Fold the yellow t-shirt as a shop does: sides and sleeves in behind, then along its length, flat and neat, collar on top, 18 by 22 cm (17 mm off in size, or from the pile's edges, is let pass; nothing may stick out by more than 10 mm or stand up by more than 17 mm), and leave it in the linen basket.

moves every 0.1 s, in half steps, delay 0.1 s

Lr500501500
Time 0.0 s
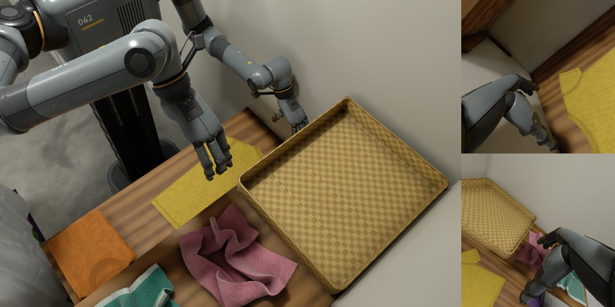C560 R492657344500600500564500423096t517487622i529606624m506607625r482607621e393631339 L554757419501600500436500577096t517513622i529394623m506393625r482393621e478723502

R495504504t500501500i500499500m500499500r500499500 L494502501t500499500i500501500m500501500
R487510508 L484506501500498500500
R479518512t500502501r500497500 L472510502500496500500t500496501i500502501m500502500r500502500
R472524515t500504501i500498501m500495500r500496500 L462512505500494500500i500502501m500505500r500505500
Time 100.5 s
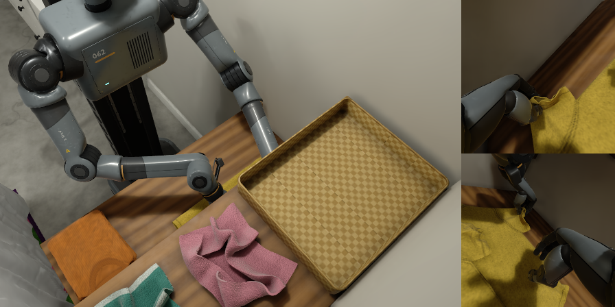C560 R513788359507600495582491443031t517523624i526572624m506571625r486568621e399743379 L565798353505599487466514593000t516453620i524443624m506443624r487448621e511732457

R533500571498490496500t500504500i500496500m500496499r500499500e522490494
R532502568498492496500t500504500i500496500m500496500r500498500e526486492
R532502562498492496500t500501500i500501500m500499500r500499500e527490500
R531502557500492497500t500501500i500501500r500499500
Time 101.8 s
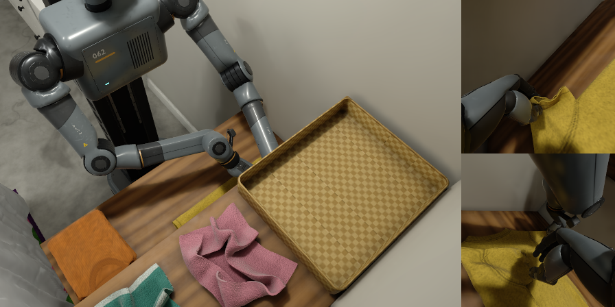C560 R526789385513599493587486453021t517529624i525567625m506565625r486565621e410741383 L565798353505599487466514593000t516453620i524443624m506443624r487448621e511732457

hold
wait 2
R504504501
R509508504
R513510507500502497500
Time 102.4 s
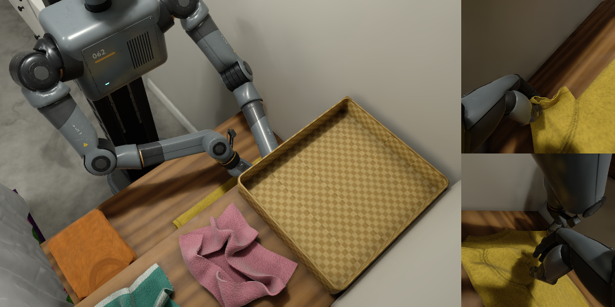C560 R527790385513599493587486453019t517529624i525565625m506565625r486565621e411741383 L565798353505599487466514593000t516453620i524443624m506443624r487448621e511732457

R514514505t500499500i500501500
R517518507498502499500
R517520507498502499500
R514522508500502497500
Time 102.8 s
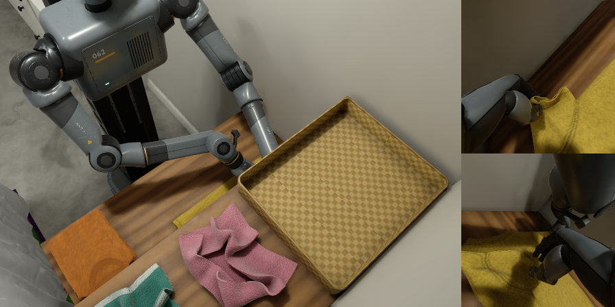C560 R530794387514599492586484452021t517528624i525566625m506565625r486565621e414740386 L565798353505599487466514593000t516453620i524443624m506443624r487448621e511732457

R513524507498502496500
R508526506e514496505
R505524504500502497500e512492497
R503522502e510492497
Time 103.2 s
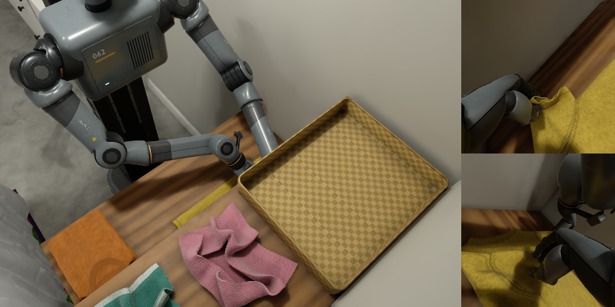C560 R533799388516598491585482451021t517528624i525566625m506565625r486565621e417739388 L565798353505599487466514593000t516453620i524443624m506443624r487448621e511732457

R502522501e510494497
R502518501e508494496
R500514500e506494495
R500510500e506494492
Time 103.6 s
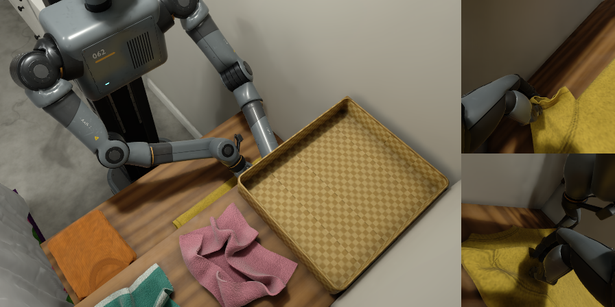C560 R533803388516598491585482451021t517528624i525566625m506565625r486565621e419738387 L565798353505599487466514593000t516453620i524443624m506443624r487448621e511732457

R500508500e506494492
hold
hold
hold
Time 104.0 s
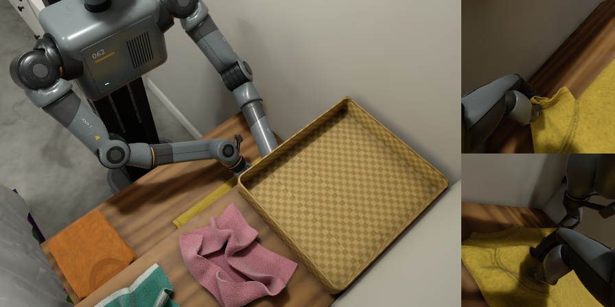C560 R533804388516598491585482451020t517529623i525566625m506565625r486565621e419737386 L565798353505599487466514593000t516453620i524443624m506443624r487448621e511732457

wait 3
R505504496504500508500t500497500i500502500m500502500r500502500e516486494
R509506494508500516500t501495500m500503500r500503500e530474489
R509506494508500513500t501493500i500504500m500505500r500505500e527476490
R505504496504500508500i500502500m500503500r500503500e517484493
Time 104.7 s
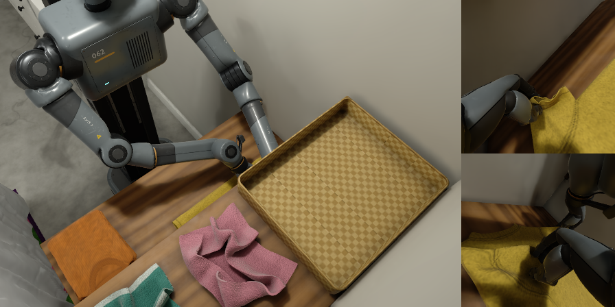C560 R534804387509599495586489450025t517526623i525567625m506567624r486567621e424733384 L565798353505599486466514593000t516453620i524443624m506443624r487448621e511732457

R504504498t501493500i500505500m500505500r500505500
R504502498502500501500i500503500m500503500r500503500e511490495
R504502498502500501500t501491500i501506500m500505500r500505500e510488493
R505504496i500503500m500503500r500503500e512486494
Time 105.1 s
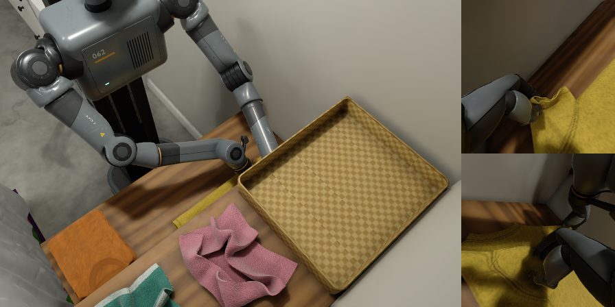C560 R535804387507600496586492450035t517521623i526572624m506572624r485572621e426730383 L565798353505599487466514593000t516453620i524443624m506443624r487448621e511732457

R506504499t500490500i500505500m500505500r500505500e511488495
R504502498t500491501r500503500e510490497
R504502498502500501500t500490500i501507500m500505500r500505500e508492499
R504504498t500492501i500504500m500503500r500503500e508492499
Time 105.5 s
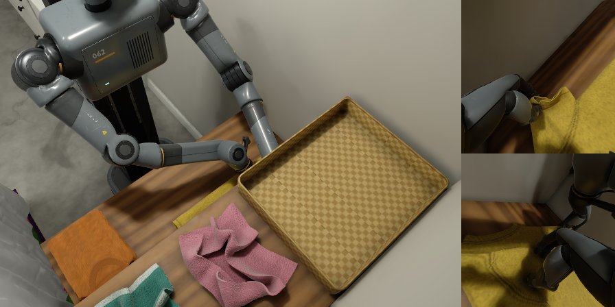C560 R536804386506600497586493450047t517514623i526576624m506577624r485577621e429728382 L565798353505599487466514593000t516453620i524443624m506443624r487448621e511732457

R504504498t500490500i500505500m500505500r500505500e510492497
R504504498e510490497
R504504498t500490499i500505500m500506500r500505500e508490499
R503504500t500493500m500504500e507492500
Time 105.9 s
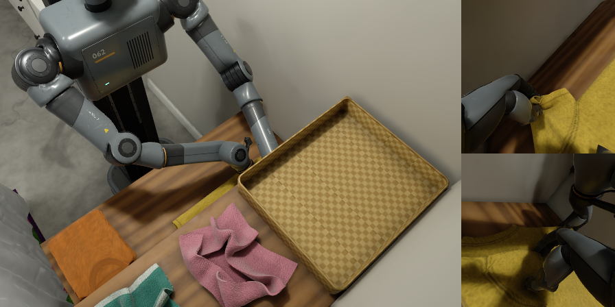C560 R537804385506600497586494450058t517507623i527582625m506582624r484582621e431725381 L565798353505599487466514593000t516453620i524443624m506443624r487448621e511732457

R503504500500500500500t500492499i500505500m500505500r500505500e507492500
R504504498t500493500i500504500m500504500r500505500e508492499
R504504498t501493499i500504500m500505500r500505500e507492500
R504504498500500500500t501493500i500504500m500504500r500504500e507492500
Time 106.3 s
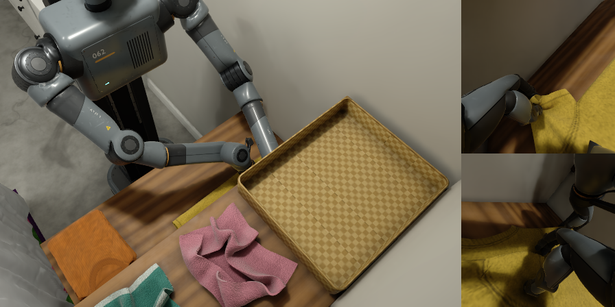C560 R538804385505600497586494450070t517501623i527587625m506588624r484588621e433723381 L565798353505599487466514593000t516453620i524443624m506443624r487448621e511732457

R503504500t500493499i500504500m500504500r500504500e507492500
R503504500t500494500i500504500m500504500r500504500e506492502
R503504500t500495499i500504500m500504500r500504500e508492503
R503504500500500500500t500496500i500504500m500504500r500503500e508494503
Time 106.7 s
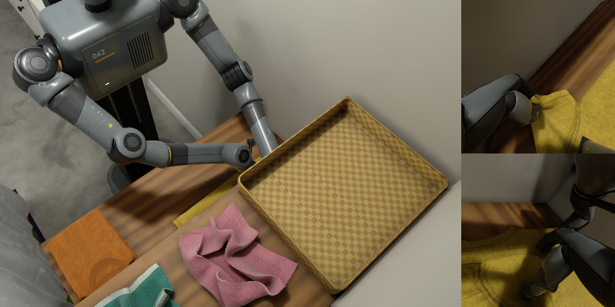C560 R539804384505600497586495450081t517495623i528592625m506593624r483593621e434721381 L565798354505599487466514593000t516453620i524443624m506443624r487448621e511732457

Rt500497500
Rt500499500i500501500
Rt501500500e509486494
R499504502t500502500i500499500m500499500r500496500e518470488
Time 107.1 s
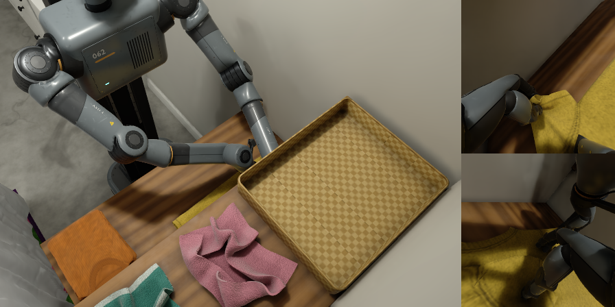C560 R540804384504600498586495450085t516494623i528595625m506596624r483595621e436719381 L565798353505599487466514593000t516453620i524443624m506443624r487448621e511732457

Rt500502501r501494500e521462491
Rt500503501i500499500e524460495
R499504502i500499500m500499500e524460500
Re524462505
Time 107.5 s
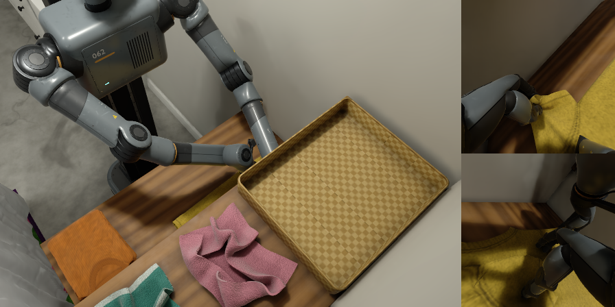C560 R540804384505600498586495450084t516494624i528594625m506595624r484590621e441710379 L565798354505599487466514593000t516453620i524443624m506443624r487448621e511732457

R499506502e525464510
R499506502e522466514
R497502500e514476508
R497498500
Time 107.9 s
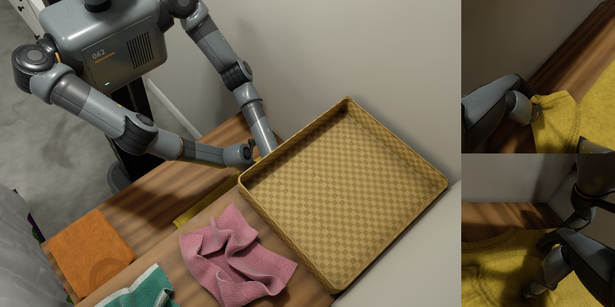C560 R540804384505600498586495450083t517494624i528594625m506594624r484589621e445703381 L565797354505599487466514593000t516453620i524443624m506443624r487448621e511732457

R499490502
R499480502
R499472502
R499470502t500501499i500502500m500502500r499507500
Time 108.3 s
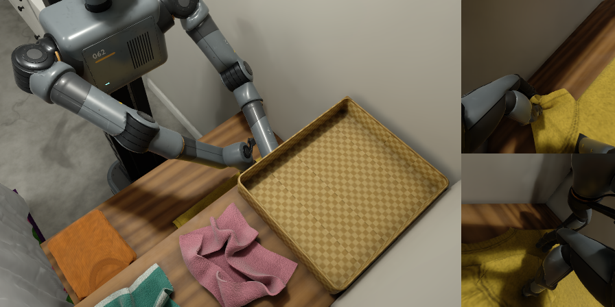C560 R540801384505600498586495450081t517496624i528594625m506594624r484589621e446699379 L565798353505599487466514593000t516453620i524443624m506443624r487448621e511732457

R502468501e507466490
R500474500e508466496
R500484500
hold
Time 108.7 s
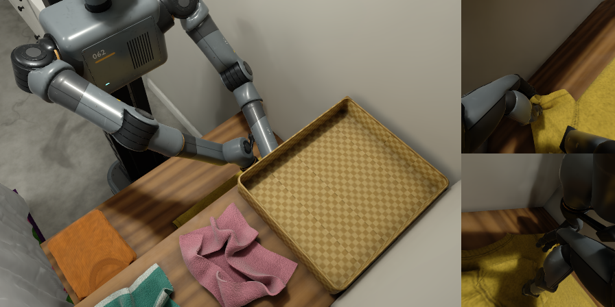C560 R540795384505600497586494450082t517498623i528596625m506596624r483596621e447693377 L565798353505599487466514593000t516453620i524443624m506443624r487448621e511732457

hold
hold
R490496490t500501500i500499500m500499500r500499500e493500483
R482490480500502500500t500503500i500497500m500497500r500498500e480496466
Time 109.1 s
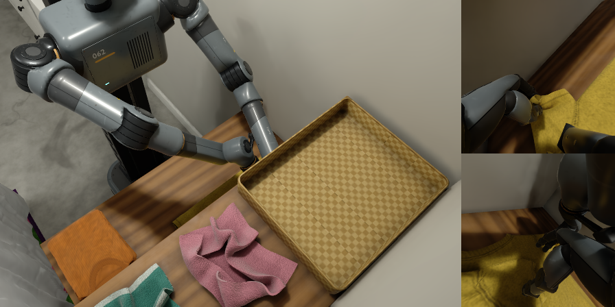C560 R539794383505600497586494450082t517498623i528595625m506596624r483596621e446693376 L565798353504599486466514593000t516453620i524443624m506443624r487448621e511732457

R475486470500504500500t500504501i500499500m500499500r500497500e473498456
R467484464500506500500t500504500i500498500m500498500r500499500e467498449
R463482456500506500500t500503500r500497500e459502444
R459482451500508500500t500502500m500499500r500495500e454494444
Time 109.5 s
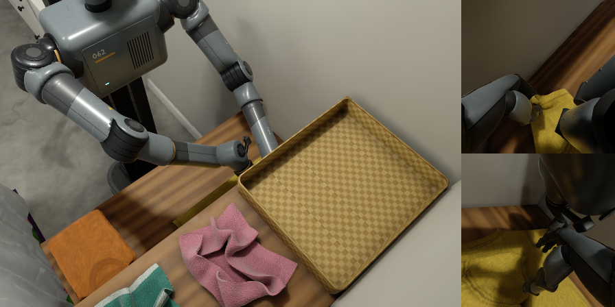C560 R533791376505600497584494447075t517502623i528593625m506594624r483594621e439692365 L565798353505599487466514593000t516453620i524443624m506443624r487448621e511732457

R455484443500508500500t500503500i500495500m500495500r500496500
R453488439500508500500i500499500m500499500r500495500
R450492432500510500500i500499500
R448498428502512501500t500505500i500496500m500496500r500496500e462482463
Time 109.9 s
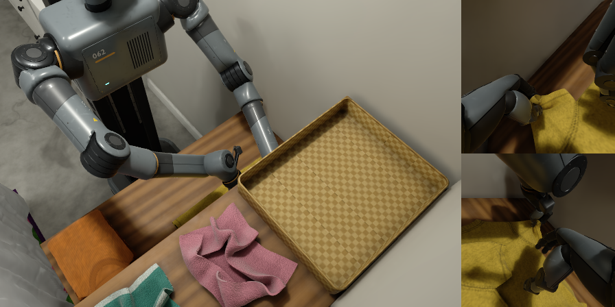C560 R523788362505600496580494441070t517505623i528591625m506592624r484588621e430690355 L565798353504599487466514593000t516453620i524443624m506443624r487448621e511732457

R449500427502512501500r500497500
R452500423499512502500t500505500i499495500m500495500r500496500
R451502421499512502500i500495500m500495500
R455504423500512500500t499504500i500495500m500495500r500496500e460494476
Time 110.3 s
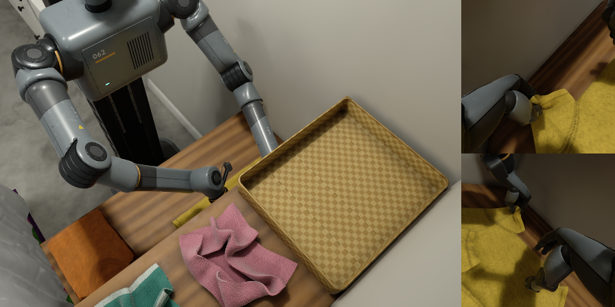C560 R512788346504600496575494434059t517510623i527585625m506586624r484583621e421687348 L565798353505599487466514593000t516453620i524443624m506443624r487448621e511732457

R457504422500512500500i500496500m500495500e467492481
R463502424500512500500t500501500i500499500m500500501r500497500e472494485
R466504431500510500500t500501500m500501500e475498487
R470506436500510500500t500503500i500497500m500496500r500498500
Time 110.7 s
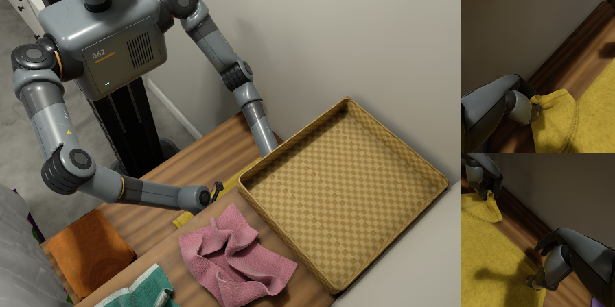C560 R505789331504600496570494428054t517512623i527582625m506583625r484580621e415686345 L565798353505599487466514593000t516453620i524443624m506443624r487448621e511732457

R474506444500508500500t500501500i500499500m500498499r500498500
R477504449500508500500t500502500i500498500m500498500r500498500
R484504461500506500500
R488504469500504500500
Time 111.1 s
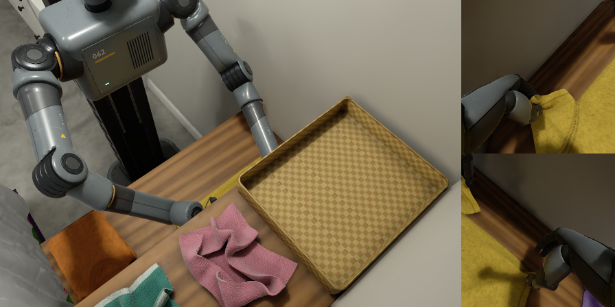C560 R499790319504600496565495424049t517514623i527580625m506581625r485578621e410687343 L565798353505599487466514593000t516453620i524443624m506443624r487448621e511732457

R493502483
Ri500499500
Rt500501500i500498500m500498500
Ri500499500m500499500
hold
Rt500501500i500499500m500499500
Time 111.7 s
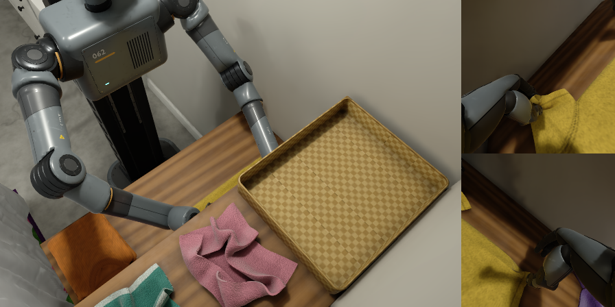C560 R498791316504600496564495424047t517515623i526578625m506579625r485578621e409688342 L565798353505599487466514593000t516453620i524443624m506443624r487448621e511732457

Re498508499
R500500503e482530497
Rm500499500e465550497
R498500499e460560501
Re461562506
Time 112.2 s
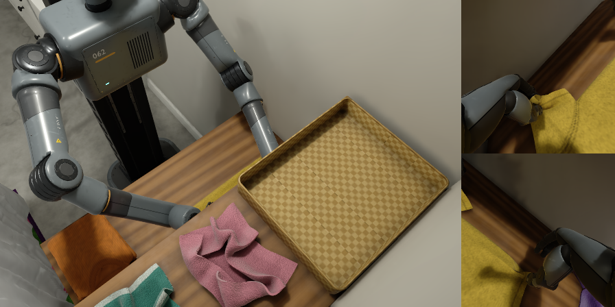C560 R498791317504600496564495424046t517516623i526578625m506578625r485578621e403696342 L565798353504599487466514593000t516453620i524443624m506443624r487448621e511732457

Re467562511
Re471562516
Re472564522
R500498500e476566527
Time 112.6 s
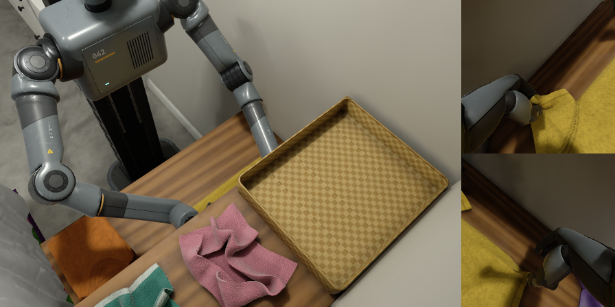C560 R498791317503600496564495424045t517516623i526578625m506578625r485578621e396709345 L565798353504599487466514593000t516453620i524443624m506443624r487448621e511732457

Re482564532
Re486564537
Re492564541
R501500498e496562546
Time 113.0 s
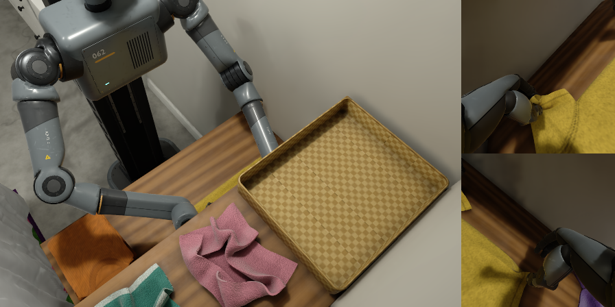C560 R498791317503600496564495424045t517516623i526578625m506578625r485578621e393723353 L565798353505599487466514593000t516453620i524443624m506443624r487448621e511732457

Re503558551
R500500500e507554555
Re512550558
R500500500498502499500e519546563
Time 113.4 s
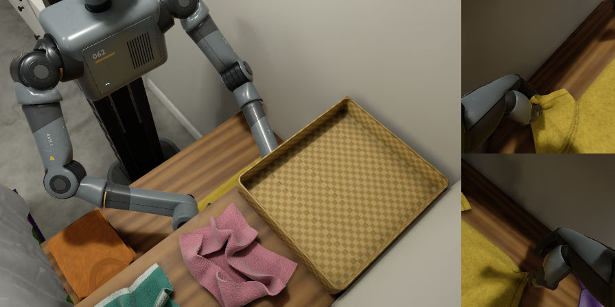C560 R498791317504600496565495424045t517516623i526578625m506578625r485578621e394735364 L565798353505599487466514593000t516453620i524443624m506443624r487448621e511732457

Re523540564
R500500500e527534562
R500500500e520520541
hold
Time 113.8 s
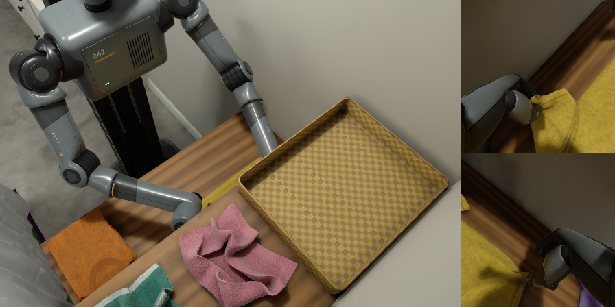C560 R498791317504600496564495423045t517516623i526578625m506578625r485578621e399742376 L565798353505599487466514593000t516453620i524443624m506443624r487448621e511732457

hold
hold
R500498500 L499494502500498500500
L498486503500496500500
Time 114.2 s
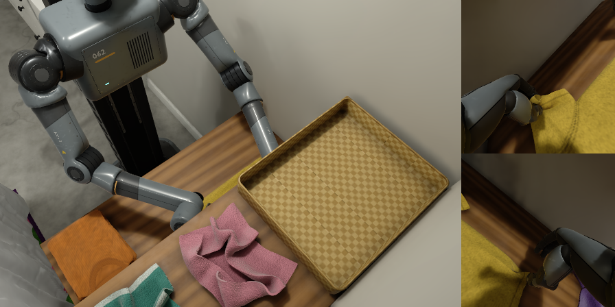C560 R498791316504600496564494423045t517516623i526578625m506578625r485578621e399742377 L565798353505599487466514593000t516453620i524443624m506443624r487448621e511732457

L496480505498496499500
L493476507498494499500
L493472510498492499500
L492468511498492499500
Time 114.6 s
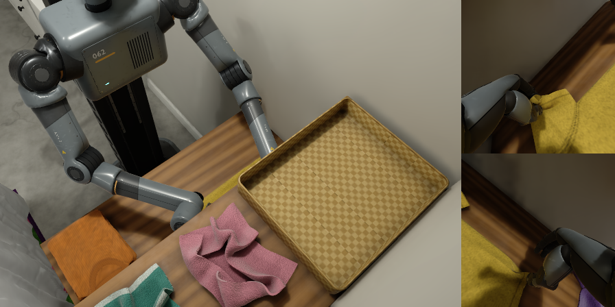C560 R498791317504600496564494423045t517516623i526578625m506578625r485578621e399742377 L564793354506599486462515591000t516453620i524443624m506443624r487448621e510735462

L489468515498492499500
L486470517498490499500
L483472517498488499500
L482474519498488499500
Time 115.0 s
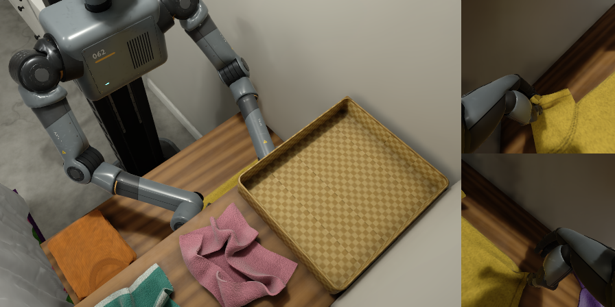C560 R498791317504600496564494423045t517516623i526578625m506578625r485578621e399742377 L561786358508599485456517588000t516453620i524443624m506443624r487448621e507738468

L480476520497488498500
L478480524495488496500
L477482525495486496500
L476484527497486498500
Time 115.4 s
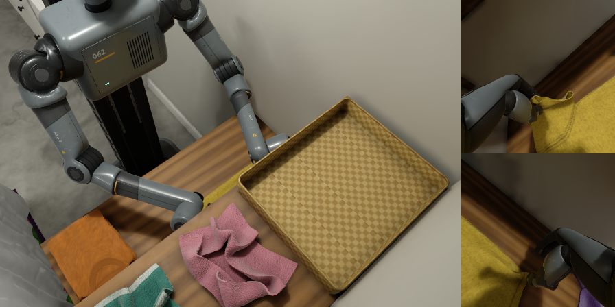C560 R498791317504600496564494423045t517516623i526578625m506578625r485578621e399742377 L557781362511598483448521583000t516453620i524443624m506443624r487448621e502743474

L474486526497488498500
L477488525497490498500i498522490
L479492522497492498500
L480496520498492499500
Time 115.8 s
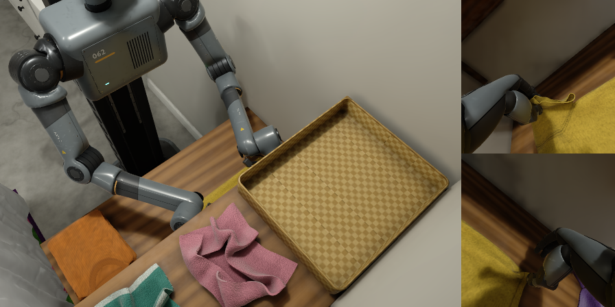C560 R498791317504600496564494423045t517516623i526578625m506578625r485578621e399742377 L552778368515597481441524577000t516453620i524443625m506443624r487448621e496747479

L483498517498494499500t506472484
L488498513498494499500
L493498507
hold
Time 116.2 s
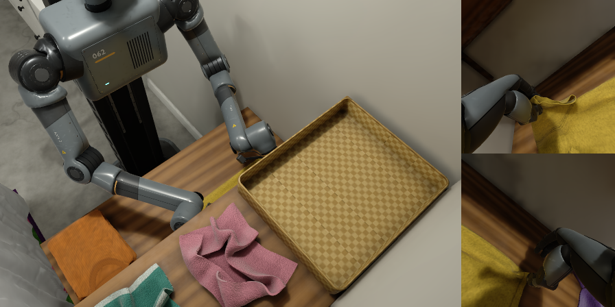C560 R498791317504600496564494423045t517516623i526578625m506578625r485578621e399742377 L549777371517597480438526574000t516453620i524442625m506443624r487448621e492749482

hold
Lr500501500
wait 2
L496502505498498499500
L490504510498496499500
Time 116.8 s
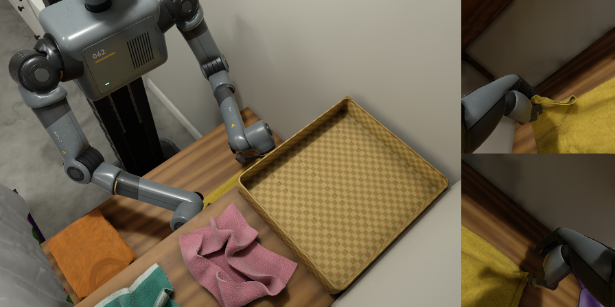C560 R498791317504600496564494423045t517516623i526578625m506578625r485578621e399742377 L549777371516597480438526574000t516453620i524442625m506443624r487449621e492749481

L487506515498494496500
L483508517498492496500
L480508520495490496500
L479508522495490496500
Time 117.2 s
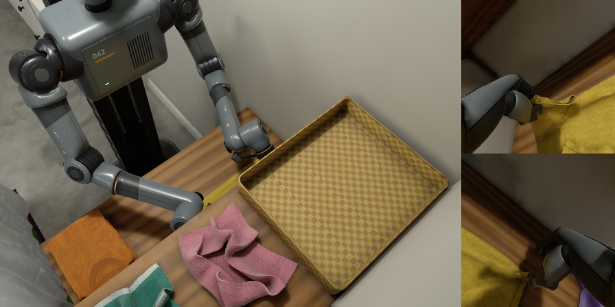C560 R498791317504600496564494423045t517516623i526578625m506578625r485578621e399742377 L545779374520596479435529570000t516453620i524442625m506443624r487449621e485751485

L481510523496490495500
L480508520496492495500
L484506516497494498500e479504515
L490504510498494499500e487502511
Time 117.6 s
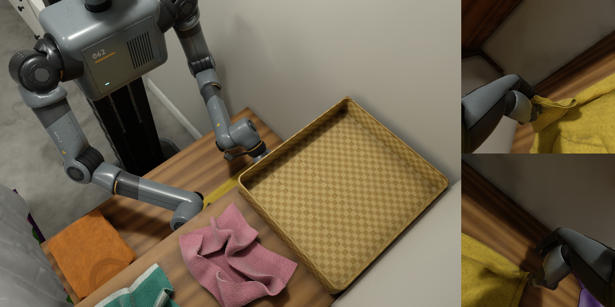C560 R498791317504600496564494423045t517516623i526578625m506578625r485578621e399742377 L541780379524594477431533565000t516453620i524442625m506443624r487449621e478752488

L495504506
hold
hold
hold
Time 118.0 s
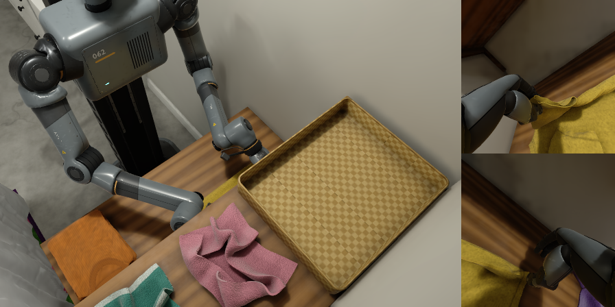C560 R498791317504600496564494423045t517516623i526578625m506578625r485578621e399742377 L540781380525594477430534563000t516453620i524442625m506443624r487449621e477752489

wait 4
R500504503502500501500t500501500i500499500m500499500r500499500
R500508507503500502500t500505500i500497500m500498500r500496500e499496492
R500512510502500504500t501516498i499491499m500495499
R499514512504500505500t500504500i500496500m500495500r500496500
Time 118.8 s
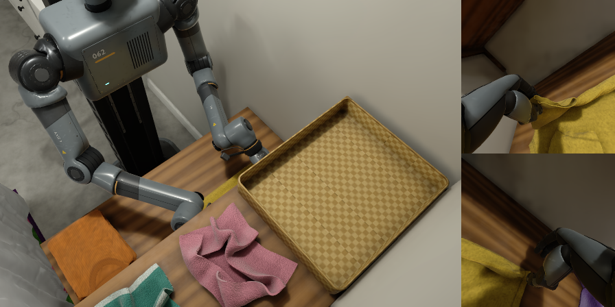C560 R498792317503600497564496423041t517519623i526576625m506577625r485576621e399741376 L540781380525594477430534563000t516453620i524442625m506443624r487449621e477752489

R502518514505500504500t500499500i500499500m500498500r500496500
R502522514506500505500t500504500i500496500m500497500r501493500
R501524513506500505500t500499500i500498500m500498500r500497500
R501524508506500505500t500503500i500496500m500495500r500496500e504492491
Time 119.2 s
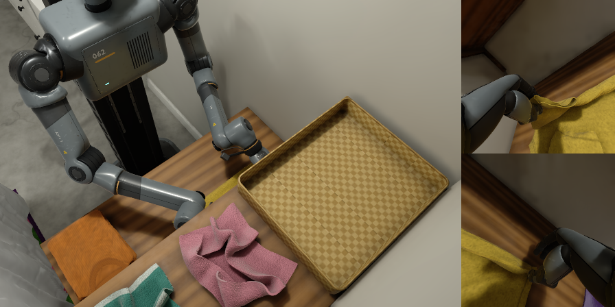C560 R498796320499600501564501423030t517525623i526570624m506572624r485570621e401741377 L540781380525594477430534563000t516453620i524442625m506443624r487449621e477752489

R501524506t500499500i500499500m500498500e503490485
R499524502502500501500t501514497i499493498m500497499e503494490
R499524502502500501500t500500501i500499500m500498500
R502518501t500504500i500497500m500498500
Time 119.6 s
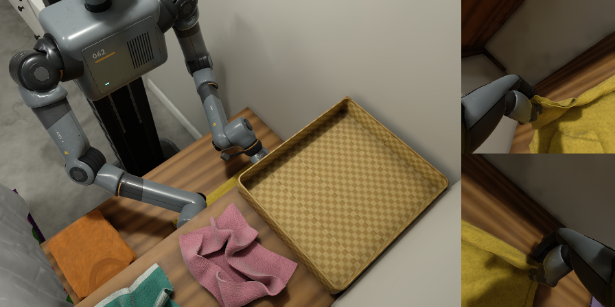C560 R498802321497600504564505423020t518531622i525565623m506569624r486567621e402740375 L540781380525594477430534563000t516453620i524442625m506443624r487449621e477752489

R502514501t501512497i499492499m500494499
R500512500t499497500i500501500m500499500
Rt499494501i500504501
Rm500503501
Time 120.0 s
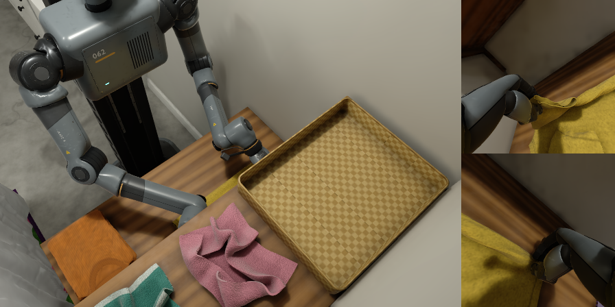C560 R498805322497600504564505423014t517533622i525563624m506565624r486567621e403740375 L541781380525594477430534563000t516453620i524442625m506443624r487449621e477752489

hold
hold
hold
hold
R500502500498500499500t500501500i500499500m500498500r500499500
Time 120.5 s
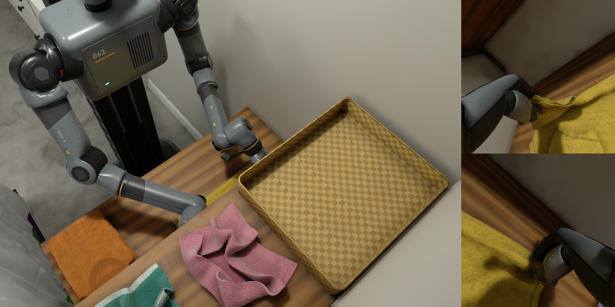C560 R498805322497600504564505423024t517527623i525567625m506567624r486567621e403740375 L540781380525594477430534563000t516453620i524442625m506443624r487449621e477752489

R500504500497500498500t501505499i500497499r501494500
R500504500497500498500t502516496i499492498m500496499
Rt503526491i499486495m500493497
R501502498498500499500t504533485i498481493m500490496
